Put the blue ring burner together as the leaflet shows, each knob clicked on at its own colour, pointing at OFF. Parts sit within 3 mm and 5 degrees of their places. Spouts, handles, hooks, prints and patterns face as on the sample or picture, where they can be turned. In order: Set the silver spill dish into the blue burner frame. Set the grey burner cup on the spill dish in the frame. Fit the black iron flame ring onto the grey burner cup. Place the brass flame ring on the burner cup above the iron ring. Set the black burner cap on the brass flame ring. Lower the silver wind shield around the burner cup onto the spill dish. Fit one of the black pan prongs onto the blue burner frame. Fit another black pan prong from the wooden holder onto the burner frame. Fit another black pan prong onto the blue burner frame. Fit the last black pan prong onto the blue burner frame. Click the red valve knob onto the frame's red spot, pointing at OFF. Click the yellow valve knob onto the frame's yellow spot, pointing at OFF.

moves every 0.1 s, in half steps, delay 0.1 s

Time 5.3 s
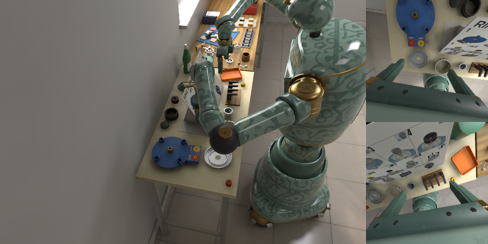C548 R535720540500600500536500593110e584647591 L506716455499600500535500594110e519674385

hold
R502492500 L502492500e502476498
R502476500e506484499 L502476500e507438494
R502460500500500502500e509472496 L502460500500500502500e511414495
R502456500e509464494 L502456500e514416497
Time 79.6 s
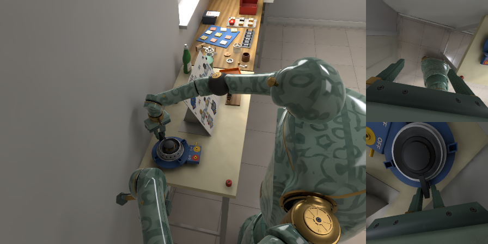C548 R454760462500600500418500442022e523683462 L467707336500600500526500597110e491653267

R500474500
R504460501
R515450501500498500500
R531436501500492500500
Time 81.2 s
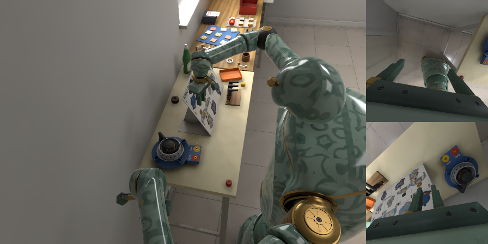C548 R506721478499600500442500419022e572660502 L467707336500600500526500597110e491653267

R582500582500482498500
R576500586500484498500
R572500593500484498500
R564504596500484500500
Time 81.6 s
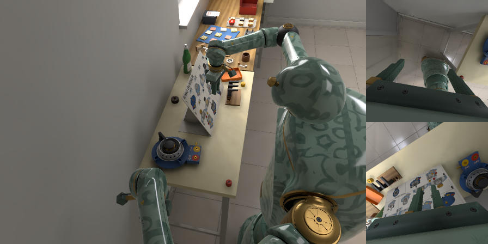C548 R523720495499600500452499412022e594660503 L467707336500600500526500597110e491653267

R560510597502484500500
R556522596502484500500
R549538594500482500500
R542556587500482500500
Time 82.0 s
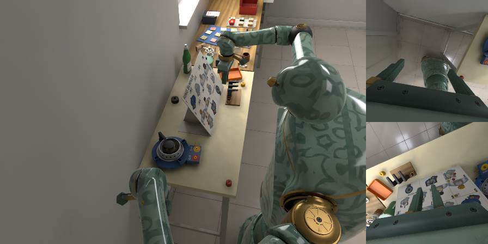C548 R535724515499600499463499407022e606660501 L467707336500600500526500597110e491653267

R536570580502484500500
R528580570502484500500
R520588563502484500500
R513580548502486502500
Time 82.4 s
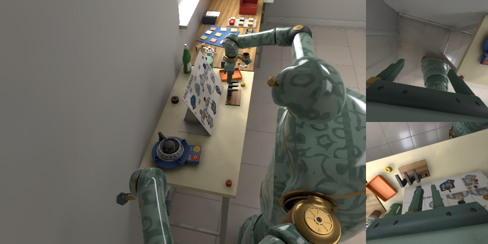C548 R543739532500600499475499403022e606661501 L467707336500600500526500597110e491653267

R507562531502490502500
R503536516
R499516506500498500500
hold
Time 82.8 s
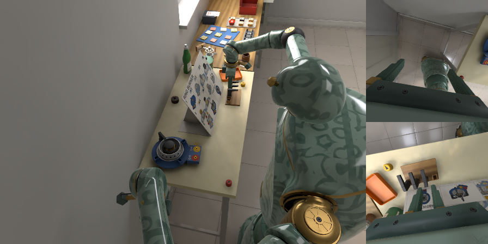C548 R544751538500600500480500402022e600663502 L467707336500600500526500597110e491653267

hold
hold
hold
R500508500
R502518502
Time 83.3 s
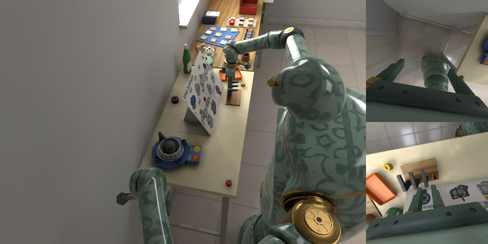C548 R544751538500600500481500402022e599664502 L467707336500600500526500597110e491653267

R503530503
R503536503
R500538500
R500538500
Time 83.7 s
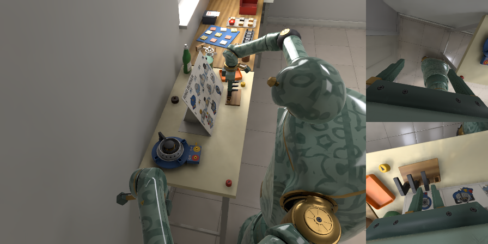C548 R544758538500600499481499402022e597665503 L467707336500600500526500597110e491653267

R500530500
R502522500
R502512500
hold
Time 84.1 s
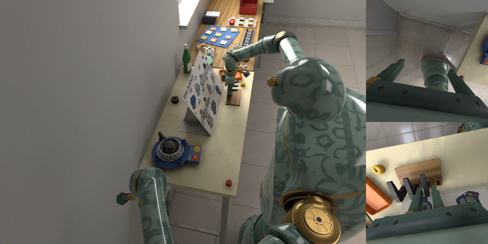C548 R545764538500600500481500402022e593668503 L467707336500600500526500597110e491653267

hold
R500498500500500500478
hold
hold
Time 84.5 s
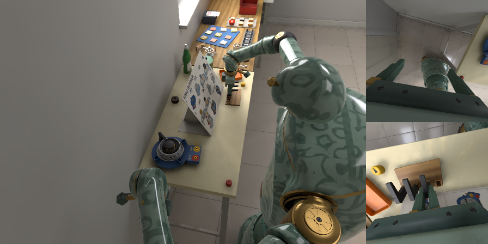C548 R545764538500600500481500402010e593668503 L467707336500600500526500597110e491653267

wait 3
R500484500
R500468500
R500446500
R502430500
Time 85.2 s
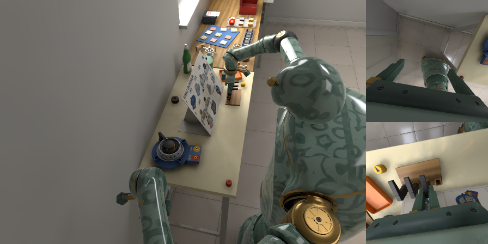C548 R544761538500600500481500402010e594667503 L467707336500600500526500597110e491653267

R502412498500502500500
R501404496500508500500
R500414482500520500500
R496432464500532500500
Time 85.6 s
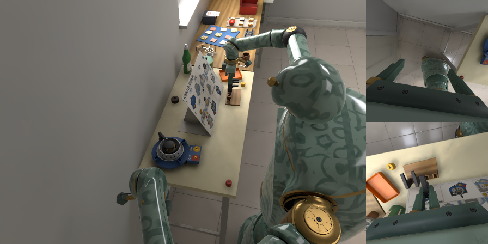C548 R544742538499600500476500403010e604661502 L467707336500600500526500597110e491653267

R494452446500538500500
R496466435498538500500
R495476429498538500500
R494484426498538500500
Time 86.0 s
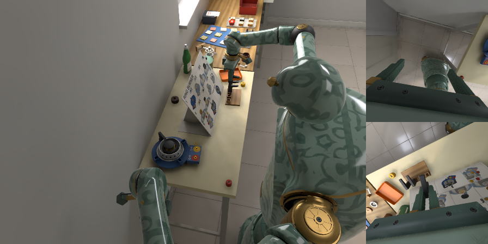C548 R543733528499600500455500411010e609660500 L467707336500600500526500597110e491653267

R494490426500538498500
R493494424500538498500e508504498
R493496424498538500500e506506501
R491498424498540500500e498504500
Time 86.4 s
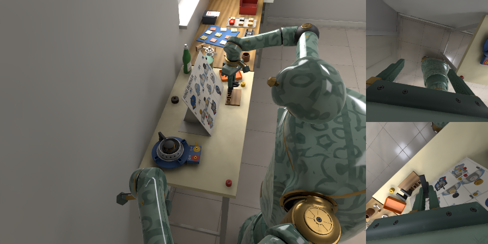C548 R542731510500600501429500429010e613660499 L467707336500600500526500597110e491653267

R488498425500538500500e491500504
R484500426500538500500e481504506
R476498428498538500500
R471498433498538500500
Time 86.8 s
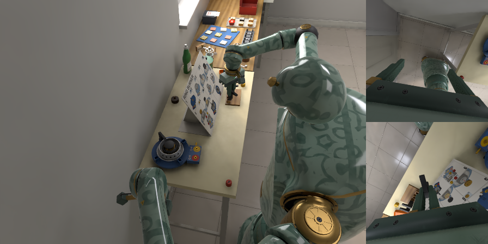C548 R539731497499600501414500449010e610660500 L467707336500600500526500597110e491653267

R465498436500538500500
R462498439500538500500
R455498442498538500500
R447498446498540500500
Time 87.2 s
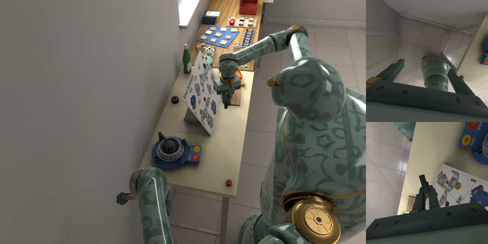C548 R530731481500600501402500478010e597662503 L467707336500600500526500597110e491653267

R443498453500540500500e421500503
R441498458500538500500e422502499
R436498463500538502500e423504494
R433500466500538500500
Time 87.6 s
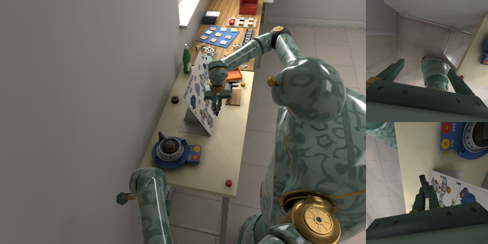C548 R520731473500600501400500503010e584662503 L467707336500600500526500597110e491653267

R430498470500538500500
R433500474500538502500
R431504474500540502500
R431508474498538502500
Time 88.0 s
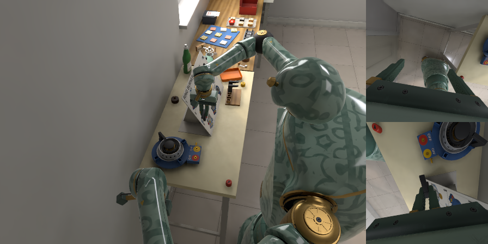C548 R505731466500600501405500531010e568664500 L467707336500600500526500597110e491653267

R433516476498538500500
R436524477500538500500
R440534478500538502500
R449544481500538502500
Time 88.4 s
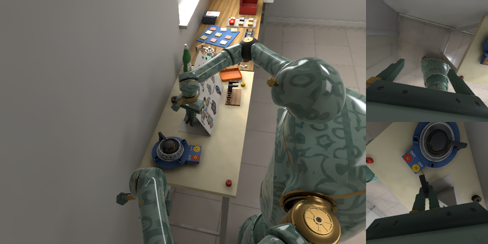C548 R489736460501600500419501559010e551670493 L467707336500600500526500597110e491653267

R462556486500538502500
R475558491500536502500
R489548496500528502500
R496532501500516500500
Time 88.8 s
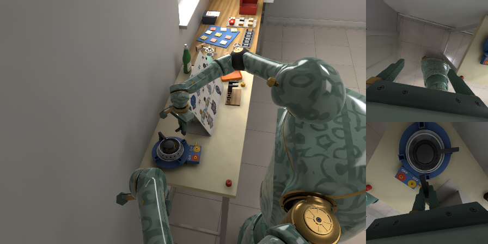C548 R482747457500600500438500578010e546677488 L467707336500600500526500597110e491653267

R500516502500508500500
hold
R500498500
hold
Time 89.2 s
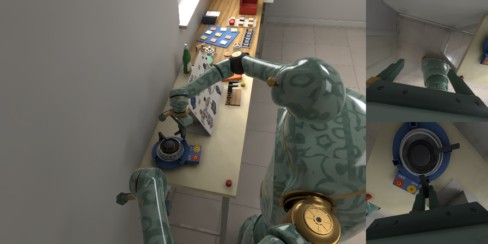C548 R481751458500600500442500582010e545679488 L467707336500600500526500597110e491653267

hold
R502498500
hold
R500506500500500502500
R498512500
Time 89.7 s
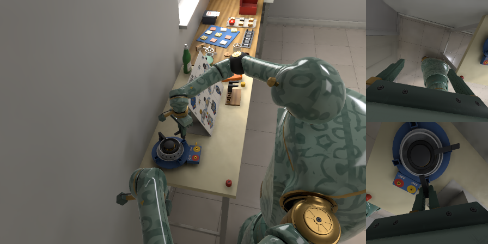C548 R481751458500600500442500582010e545679488 L467707336500600500526500597110e491653267

R500520500
R500522500
R502524500
R500522500
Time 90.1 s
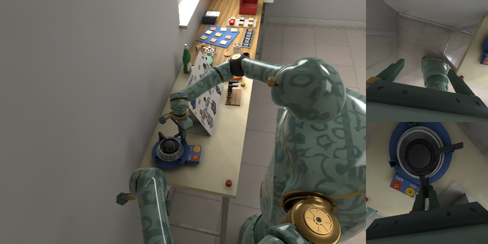C548 R481756458500600500442499582010e545681487 L467707336500600500526500597110e491653267

R500520500
R500516500
R502510500
hold
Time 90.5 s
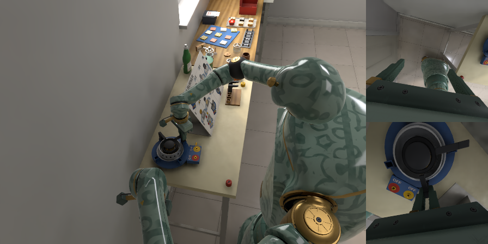C548 R481760458500600500442499582010e545683486 L467707336500600500526500597110e491653267

hold
R502502500500500500512
hold
R500500500
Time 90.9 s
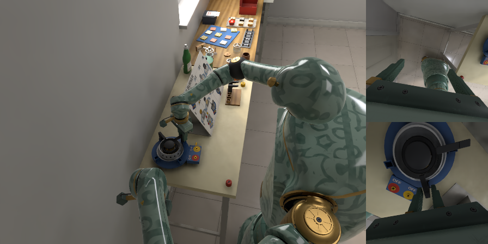C548 R481760458500600501442499582022e545684486 L467707336500600500526500597110e491653267

hold
R500496498
R500484500
R502470500
R502454500
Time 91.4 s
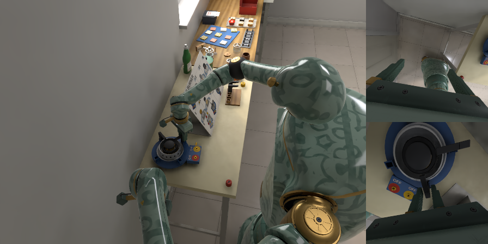C548 R481759458500600501442499582022e545683486 L467707336500600500526500597110e491653267

R502440500
R500422500
R502404500e503446516
R507398505500504500500e508442517
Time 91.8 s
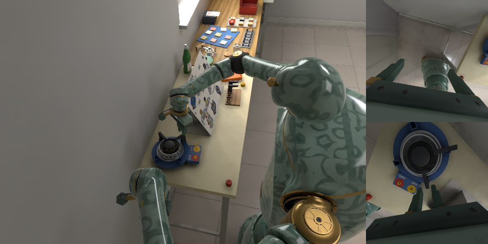C548 R481744458499600501442499582022e546674489 L467707336500600500526500597110e491653267

R517400513500510500500
R540416532500514500500
R565440551500516498500
R579466562500518498500
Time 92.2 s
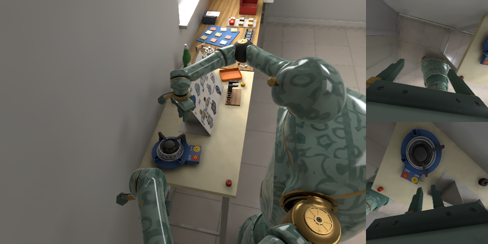C548 R487725462499600501448499586022e555665496 L467707336500600500526500597110e491653267

R582480566500518498500
R585492569500518498500
R585498571500518500500
R582500574500520500500
